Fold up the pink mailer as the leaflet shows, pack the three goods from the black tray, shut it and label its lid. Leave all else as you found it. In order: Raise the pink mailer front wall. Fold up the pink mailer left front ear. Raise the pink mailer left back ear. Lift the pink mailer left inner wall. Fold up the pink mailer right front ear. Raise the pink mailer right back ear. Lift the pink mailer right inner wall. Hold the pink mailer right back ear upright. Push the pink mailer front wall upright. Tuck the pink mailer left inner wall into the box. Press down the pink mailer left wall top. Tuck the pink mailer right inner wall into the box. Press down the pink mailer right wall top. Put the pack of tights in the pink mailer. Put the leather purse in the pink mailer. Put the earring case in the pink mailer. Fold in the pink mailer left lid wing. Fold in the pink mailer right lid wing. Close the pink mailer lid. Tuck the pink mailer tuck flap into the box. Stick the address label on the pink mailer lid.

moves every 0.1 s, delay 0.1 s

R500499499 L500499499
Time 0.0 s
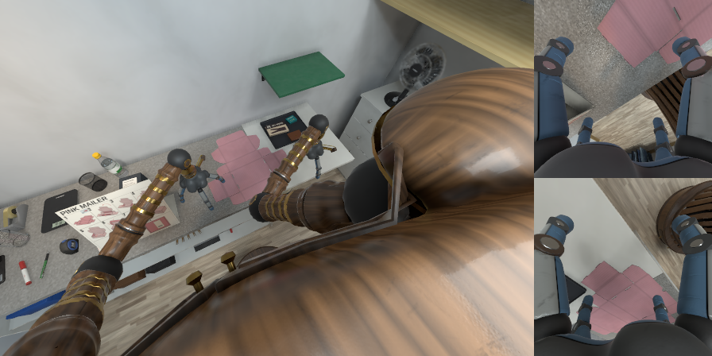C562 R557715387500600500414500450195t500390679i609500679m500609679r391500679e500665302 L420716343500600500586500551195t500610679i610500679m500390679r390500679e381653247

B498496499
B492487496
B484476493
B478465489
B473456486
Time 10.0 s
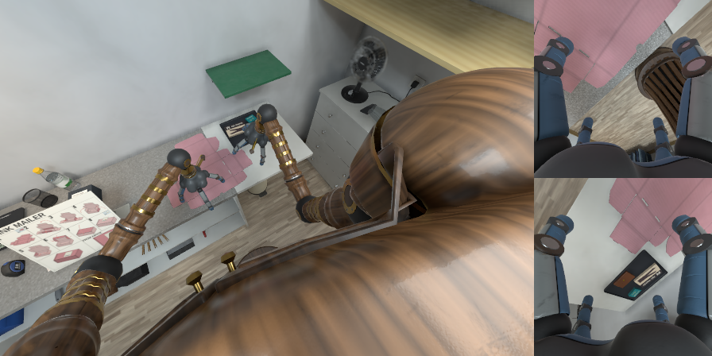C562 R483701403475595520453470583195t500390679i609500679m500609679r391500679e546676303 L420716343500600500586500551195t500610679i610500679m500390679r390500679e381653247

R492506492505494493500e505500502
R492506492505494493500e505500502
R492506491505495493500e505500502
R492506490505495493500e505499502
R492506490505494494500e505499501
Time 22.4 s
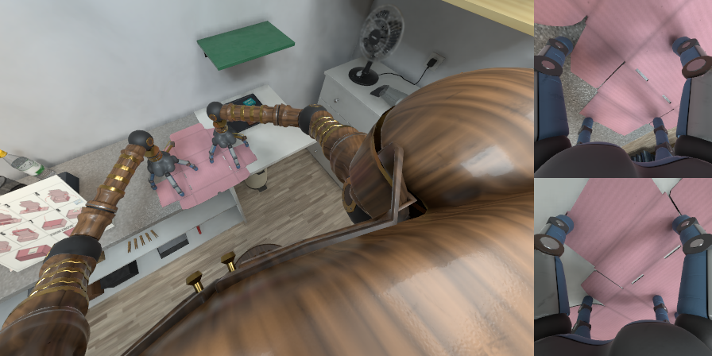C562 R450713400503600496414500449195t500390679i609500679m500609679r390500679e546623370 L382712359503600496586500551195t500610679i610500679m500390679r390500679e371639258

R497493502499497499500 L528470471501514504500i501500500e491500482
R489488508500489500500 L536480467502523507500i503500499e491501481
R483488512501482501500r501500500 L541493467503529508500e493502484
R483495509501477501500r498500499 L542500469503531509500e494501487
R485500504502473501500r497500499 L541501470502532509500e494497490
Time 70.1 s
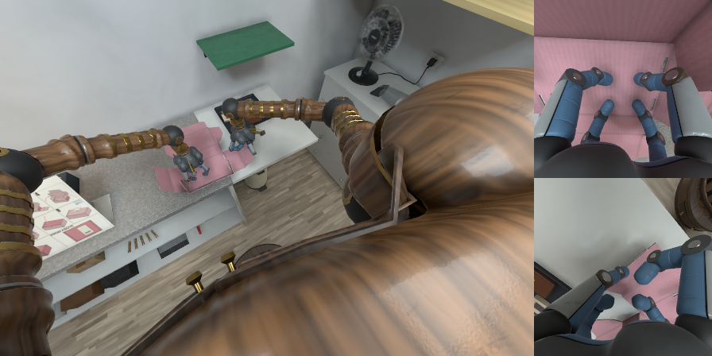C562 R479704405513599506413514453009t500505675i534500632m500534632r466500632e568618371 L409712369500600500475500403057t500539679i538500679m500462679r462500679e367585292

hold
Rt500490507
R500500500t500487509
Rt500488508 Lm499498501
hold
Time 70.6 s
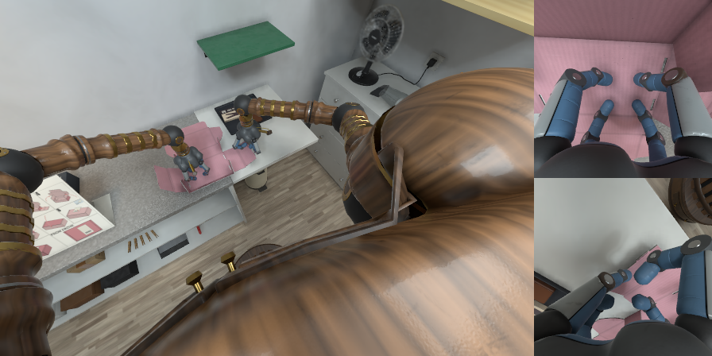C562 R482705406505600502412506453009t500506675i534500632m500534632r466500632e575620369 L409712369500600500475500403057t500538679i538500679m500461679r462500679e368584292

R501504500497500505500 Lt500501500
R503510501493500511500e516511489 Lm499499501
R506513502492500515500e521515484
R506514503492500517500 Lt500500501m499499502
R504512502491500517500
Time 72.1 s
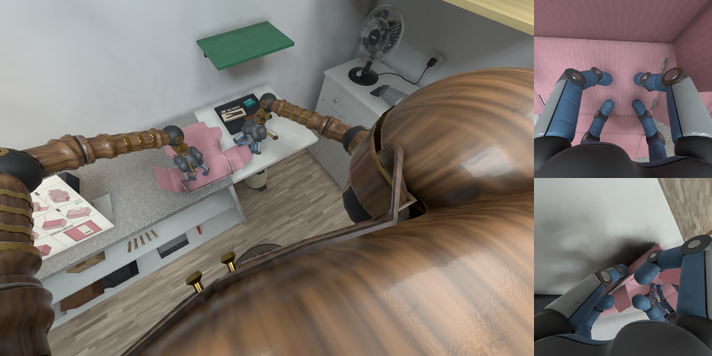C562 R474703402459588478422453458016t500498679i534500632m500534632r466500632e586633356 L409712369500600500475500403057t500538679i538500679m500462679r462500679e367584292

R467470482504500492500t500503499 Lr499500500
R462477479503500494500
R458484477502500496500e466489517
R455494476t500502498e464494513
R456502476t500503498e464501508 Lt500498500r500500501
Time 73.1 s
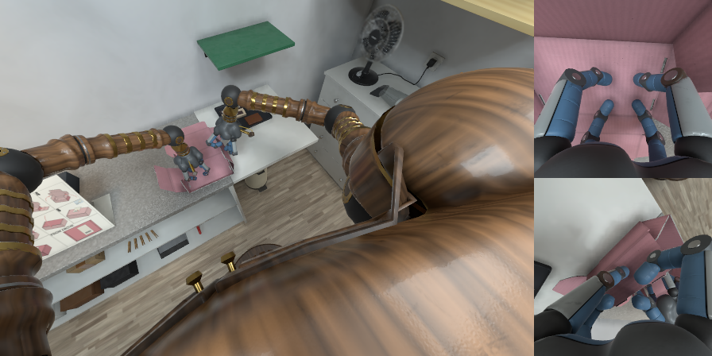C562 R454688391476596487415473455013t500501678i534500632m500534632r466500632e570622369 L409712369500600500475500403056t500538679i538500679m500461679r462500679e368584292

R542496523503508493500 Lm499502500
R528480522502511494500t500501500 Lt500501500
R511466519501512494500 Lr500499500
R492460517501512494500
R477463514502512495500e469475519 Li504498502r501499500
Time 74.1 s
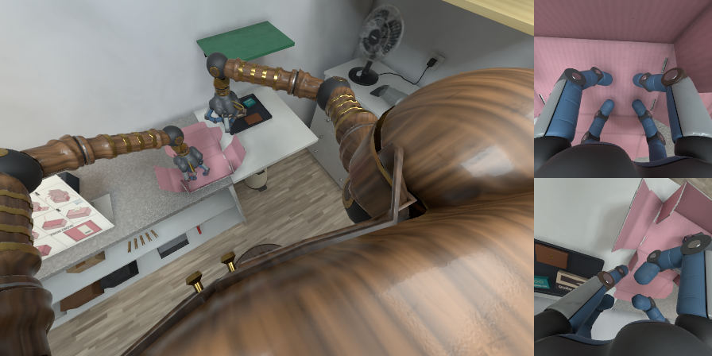C562 R450669411496600499400496491014t500500679i534500632m500534632r466500632e549602380 L409713369500600500475500403054t500537678i538500679m500462679r462500679e368585292

R451498508502510497500e440490499 Lr501499501
R466498505502507498500e456492498
R486499502
Lt500503501r501499501
hold
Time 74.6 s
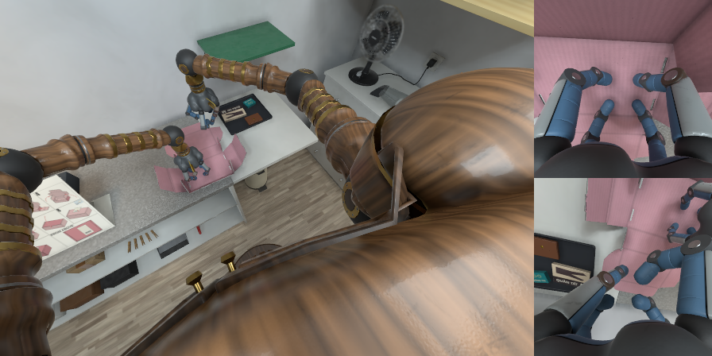C562 R433668415501600501400501503014t500500679i534500632m500534632r466500632e532598379 L410713369500600500475500403054t500537679i539500679m500462679r462500679e369584292

R502501499500500500500 Li502498502
hold
R499500499t500498501i501500502m500501502r499500502
Rt500478508i512500521m500507518r488500521
Rt500440512i548500543m500530541r452500543
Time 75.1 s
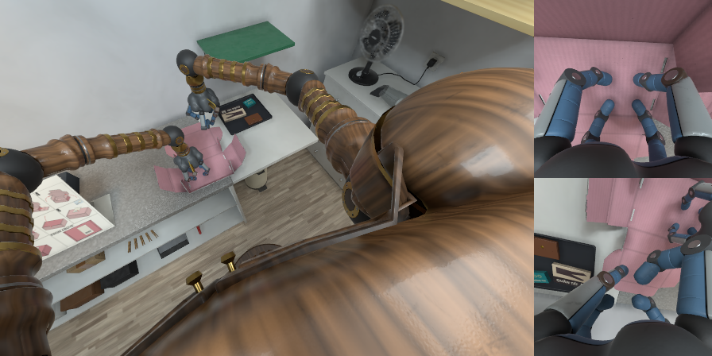C562 R434668415500600501400500503015t500500679i535500633m500534632r465500632e532599379 L409713369500600500475500403055t500538679i539500679m500463679r462500679e368584292

Rt500414505i585500535m500560544r415500535
Rt500419493i591500505m500566526r409500505 Li501499502
Rt500452489i558500488r441499488 Lt500503501m500500501
Rt500476491i527500486m500521498r473499486
Rt500490496i510500493r490500493
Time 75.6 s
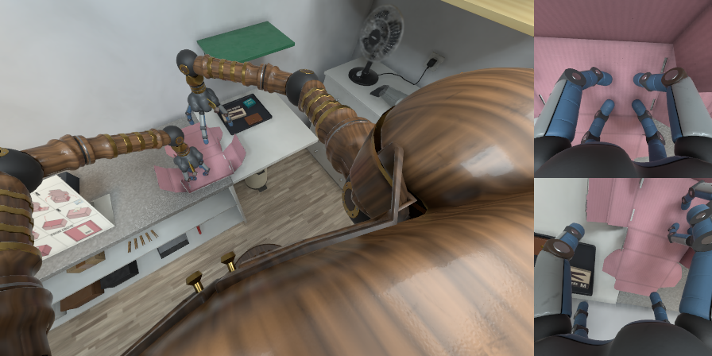C562 R433668415500600501400500503184t500400683i632500667m500603680r367500667e532599379 L409713369500600500475500403055t500538679i538500679m500463679r462500679e368584292

Rt500494498i508500493r492500494 Lt500502501m501500500
Lr501499500
Rt500507501m500494501r497500497
Rt500524507m500484505r513500510 Lm501499500
Rt500524507m500484505
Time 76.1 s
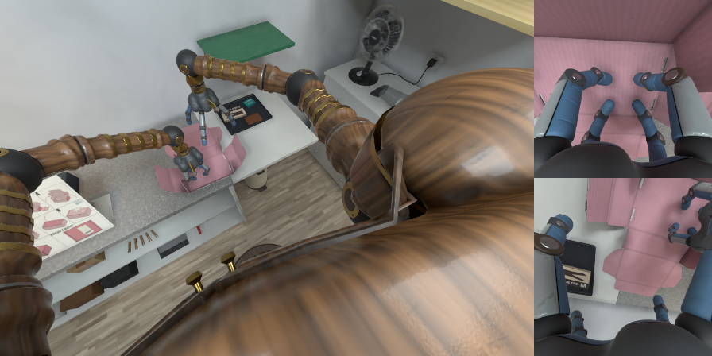C562 R433668415500600501400500503195t500391679i645500658m500609679r355500658e532599379 L409713369500600500475500403056t500538679i538500679m500463679r462500679e368584292

Rt500525506i501500500m500484504r514500510 Lt500501501i501499501
Rt500525503m500484503r514500509
Rt500525502m500484503r515500508
Rt500525500m500484502r515500508 Li500499501
Rt500523498m500484501r515500507
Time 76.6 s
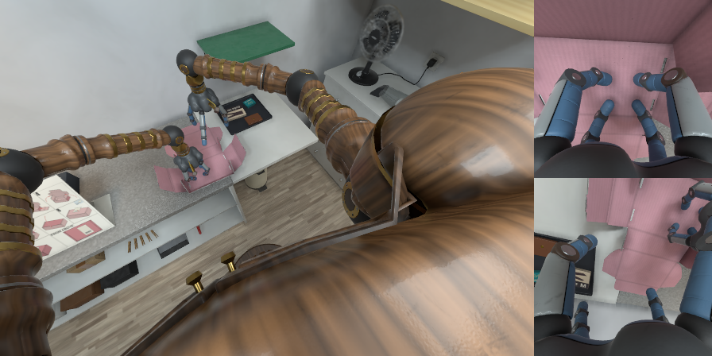C562 R433668415500600501400500503132t500433688i647500657m500584685r376500673e532599379 L409713369500600500475500403056t500538679i538499679m500462679r462500679e368585292

Rt500517497m500484500r515500506 Lt500502501
Rt500513496m500484500r516500506 Li500500501
Rt500510495m500484499r516500505
Rt500509495m500484498r516500504
Rt500507496m500484498r516500504
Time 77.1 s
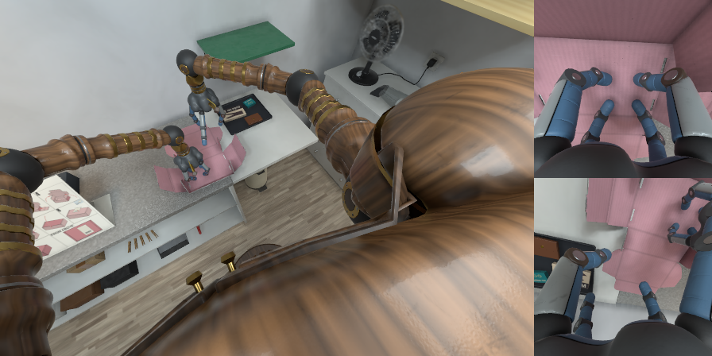C562 R433668415500600501400500503079t500461683i646500657m500559686r399500683e532599379 L409713369500600500475500403056t500538679i538499679m500462679r462500679e368585292

R500507500m500484497r516500503
R500520500m500486497r516500502 Lr502500500
R500529499501500500500m500490497r516500501 Li499500501
R499531499m500494497r516500501
R500532499m500496497r516500500e494512495
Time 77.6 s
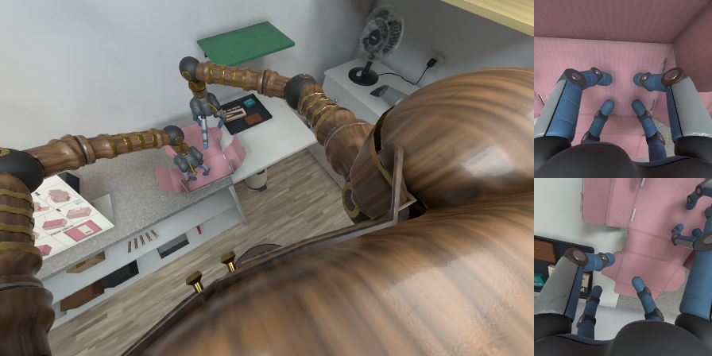C562 R433676415500600501400500503050t500467679i646500657m500537682r424500687e531602378 L409713369500600500475500403056t500538679i538500679m500462679r462500679e368585292

R500531499m500497498r516500499
R500523499r516500499 Li499501501r502501501
R500510499r516500498
Rr516500497 Lm502500501
Rr513500497
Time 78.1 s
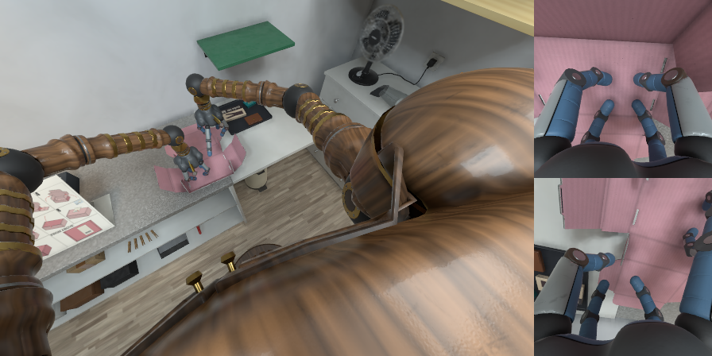C562 R433689415501600502400500503046t500467679i646500657m500533679r448500686e530608376 L409713369500600500476500403056t500538679i538500679m500462679r462500679e368584292

Rr510500497 Lt500501500
Rr507500497
Rr506500497 Lr502500500
R499500499r505500497 Li498500500m501499500
hold
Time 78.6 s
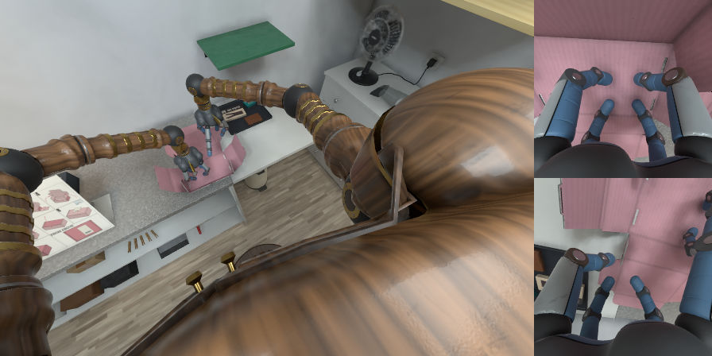C562 R433689415500600502400500503046t500468679i646500657m500533679r464500681e530608376 L409712369500600500476500403056t500538679i538500679m500463679r462500679e368584292

hold
Rr501500499
hold
R500501500
R500510500
R500519499
R500523498500501501500
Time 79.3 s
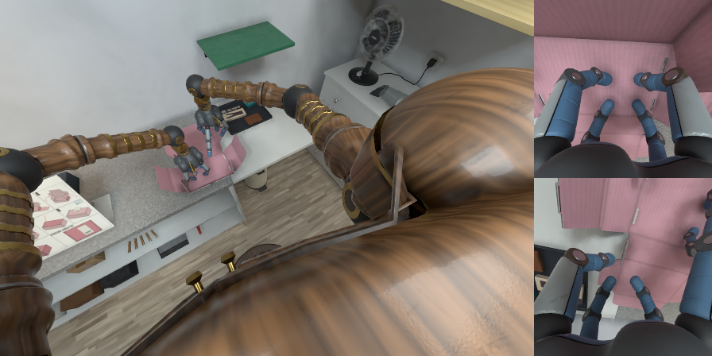C562 R433691415500600502400500503046t500468679i646500657m500533679r468500679e530609376 L409713369500600500476500403056t500538679i538500679m500462679r462500679e368584292

R500521499 Lt500500501i497500500
R500514500 Lt500500501
Lt500500501r501500499
R500499499 Lt500501500i497501501m500499501
Lm500500501
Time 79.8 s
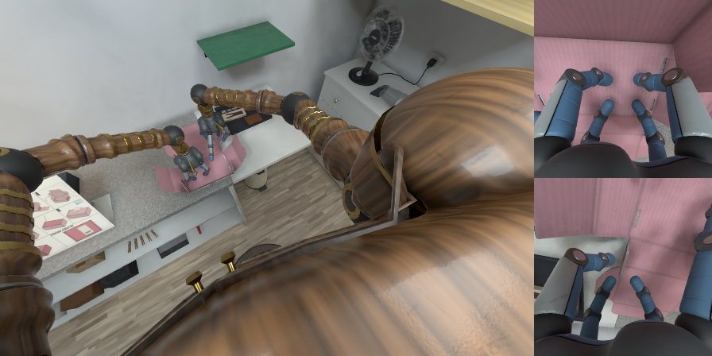C562 R433700415499600502400499504046t500468679i646500657m500533679r468500679e529613373 L409713369500600500476500403056t500538679i537500679m500462679r463500679e368584292

Rt500509501m500493501r507500500 Li499501501r499500501
Rt500512499m500492499 Lr499500501
Rt500513498m500488495
Rt500516495m500486493r507500500 Lt500500501i500500501m501499501
Rt500516494m500488494r507500500 Li501500501r498500501
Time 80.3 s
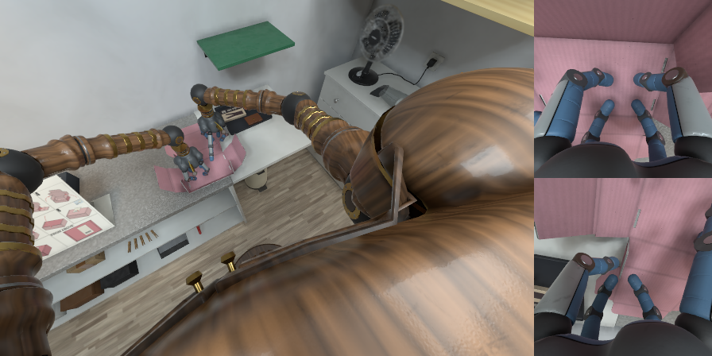C562 R433700415499600502400499504026t500479679i646500657m500525678r474500679e529613373 L410713369500600500475500403056t500538679i536500679m499462679r463500678e368585292

Rt500516493m500490496r507500500
Rt500516492m500491496r507500500 Lr498501501
Rt500514494m499491497r507500499 Li502500501m502499501
Rt500513495m498490496r507500499
R500500500t500514493r508500498 Lr497501501
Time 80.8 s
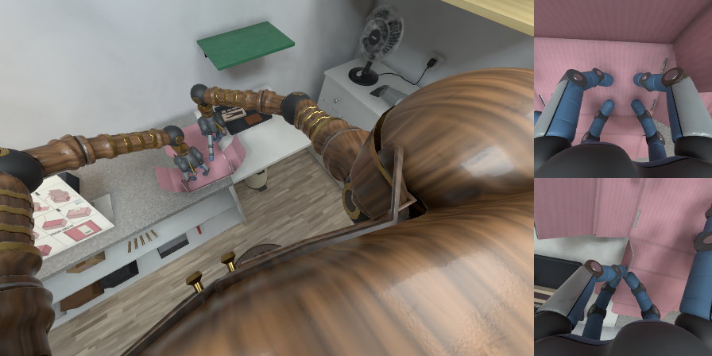C562 R433700415499600502400499504000t500496673i646500657m501516675r483500679e529613373 L409713369500600500475500403056t500538679i536500679m500462679r463500678e368585292

Rt500516490r509500497 Li503501501
Rr510499496
hold
R500500499
R504496492500498500500 Li504501501r497501501
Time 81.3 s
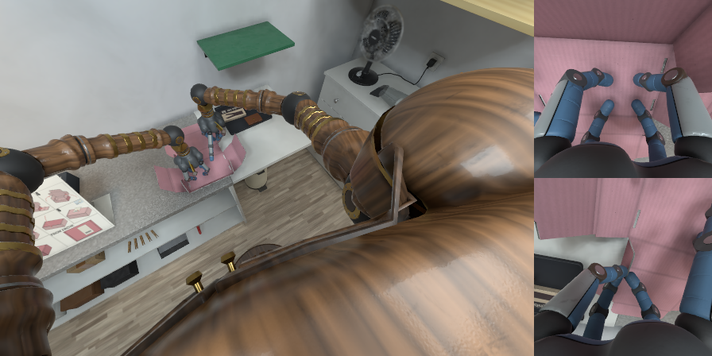C562 R433699415499600502400499504000t500498675i646500657m502517676r486501680e529613374 L409713369500600500476500403056t500538679i536500679m500462679r463500679e368585292

R508491484500496500500e512497504
R512490477500494499500 Lr496501501
R514493474500492499500 Li504500501
R514498473498491500500 Lm501499502r496501502
R514501473497491500500
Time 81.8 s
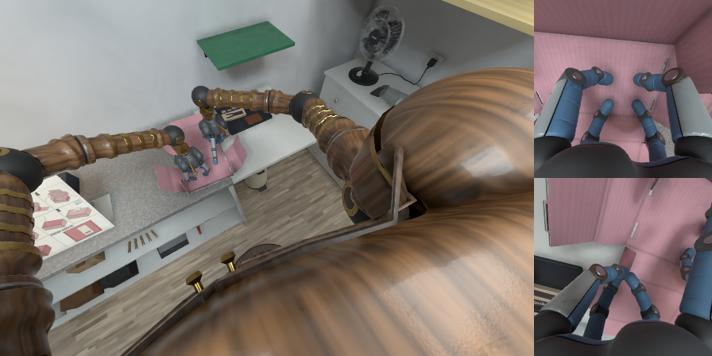C562 R438696406499600503400500494000t500500674i646500657m500518677r486502680e538613375 L410713368500600500475500403055t500538679i538502678m502463678r463500678e368584292

R513507475497489499500 Lm499498502
R512512477497487498500e507504498 Li503498502
R510516480496487498500e503504498 Lm498498502
R508517484495489498500 Li503497502
R504513490496494499500 Lm498498502
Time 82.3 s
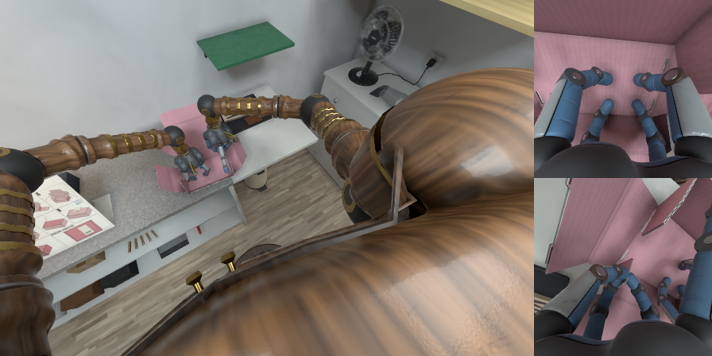C562 R444699394500600499404499473000t500502673i646500657m499519677r486501680e546616374 L409713369500600500475500403054t500537679i538501679m502463679r462500679e368585293

R501508497498498499500r512499494 Lm497497502
R500505500
hold
R501505500 Lt500501500i503497501m496497501
R505509495501501499500r511500494
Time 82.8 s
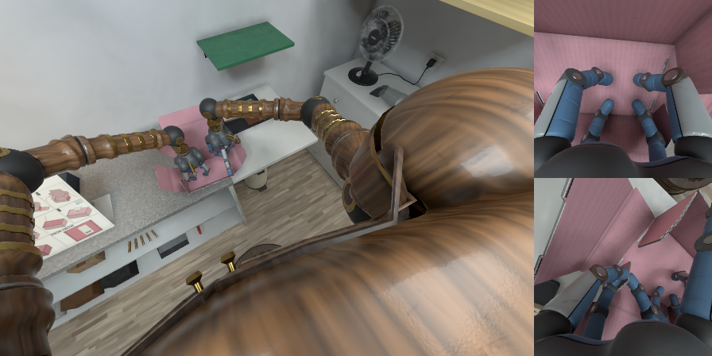C562 R445702392500600495405499468000t500502673i646500657m498519677r486500680e546618374 L409713369500600500475500403054t500537679i538501679m502463679r462500679e368585293

R510513490502502500500 Li503496501
R508512492507502501500 Lt500502501i503496502m496496502r496501502
R503506495511501503500 Lm495496502
R501502497511500503500
R501502498509500502500 Lm495496502
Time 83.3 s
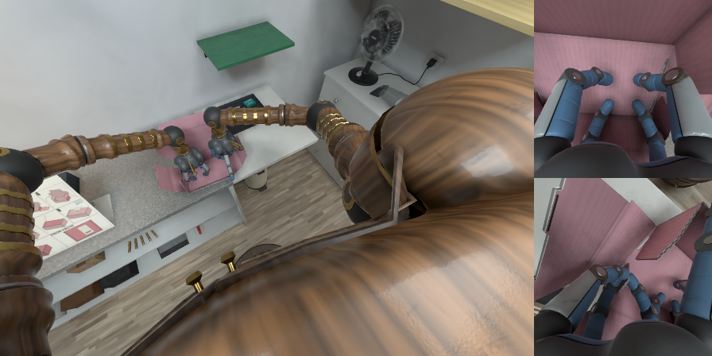C562 R448705389496600508405499470000t500502673i647500657m498519677r486501680e554621372 L409713369500600500475500403055t500537679i538501679m501463679r462500679e368585292

R500502499506500501500i497500503 Li503495502m495496502
R499502500502500500500i494500506e498498502
R499501501498500499500
R499501501497500498500
R499501500498500499500 Lm498496502
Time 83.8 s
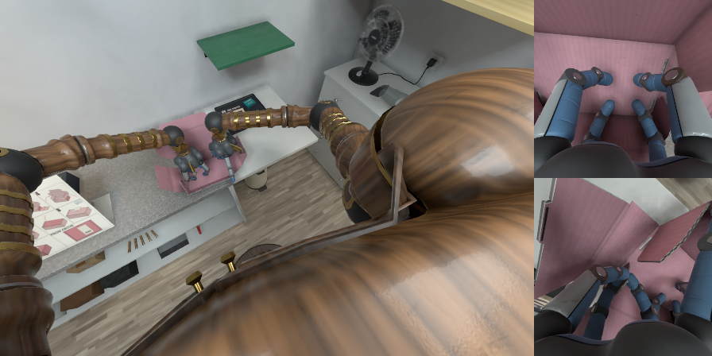C562 R449705389496599511405499470000t500502673i649500654m498520677r486501680e554620372 L409712369500600500475500403055t500537679i538501679m498462679r462500679e368584292

Ri496500504 Li503494502
Ri498500502 Lm499496502
hold
Ri505500495 Lm500496502
Ri503500497 Lt500502501i504498502
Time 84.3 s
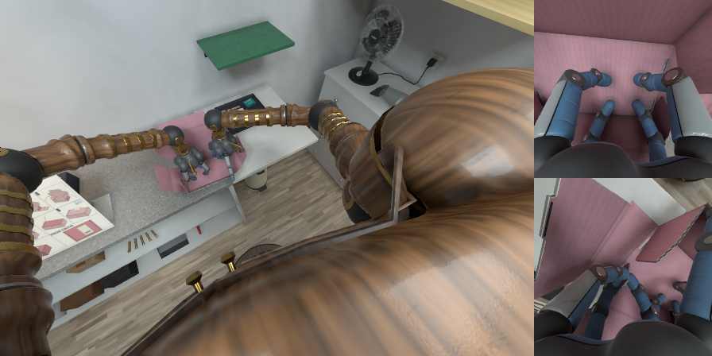C562 R449705388496600509405499470000t500502673i648500655m498520677r486501680e554620372 L409712369500600500475500403055t500538679i538497679m498463679r462500679e368584292

Li504499502
Li504500502m501495502
Lr495500502
Li504501502
Lm502495502
hold
Li504502502
hold
Li504503502m503494502
hold
Li504504502
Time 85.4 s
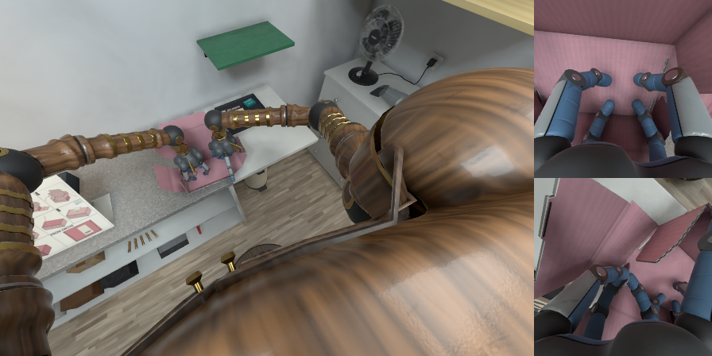C562 R449705388496599509405499470000t500502673i650500653m498519677r486501680e554620372 L409712369500600500476500403056t500538679i538498679m499462679r463500679e368585292

hold
R500502500498500499500 Li504504502
R500503499495500498500 Lm503495502r494500503
Li504505502
R500502500497501499500
R500501500497501499500
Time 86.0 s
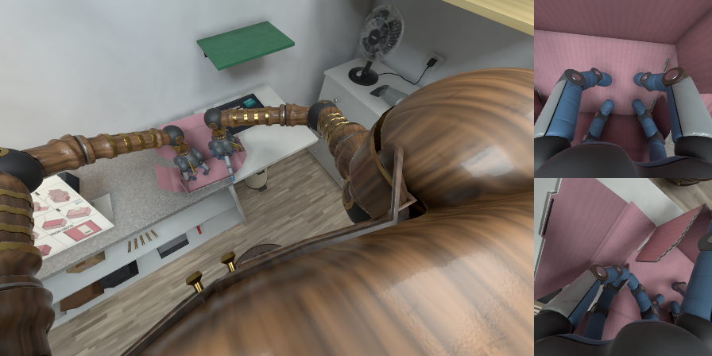C562 R449705388498600504405499470000t500502673i650500653m498519677r486501680e553620372 L409712369500600500476500403057t500538679i538499679m500462679r463501679e368584292

R500501500498500498500 Lt500501501i504505501r494499502
R500501500498500498500
R500501500498500499500 Lt500500501i504506501r493499502
R499501500497500499500 Li503504502m501496502
Lr493499502
